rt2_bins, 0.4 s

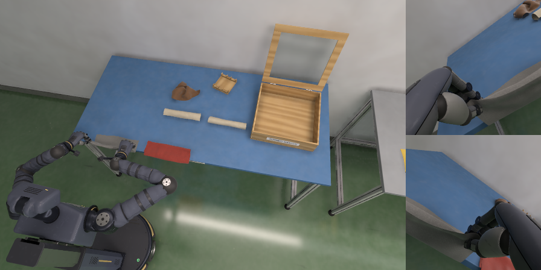R 525 -132 944, 34 10 -93, 94 3 34, 0, tips 15 38 126, 22 52 126, 3 50 127, -13 47 122, -28 49 109. L 534 124 949, 31 -13 -94, -94 10 -32, 0, tips 16 -38 125, 24 -49 125, 5 -47 126, -12 -47 122, -27 -49 109. Base. Camera -43 -752 2341, 46 11 -88, 16 -99 -4

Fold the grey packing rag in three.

0 145 128 124 131 173 128 254 128 128 128 128 128 128 128 128 128 128 128 128 128 128 128 145 128 123 131 174 128 255 128 128 128 128 128 128 128 128 128 128 128 128 128 128 128 128 128 128
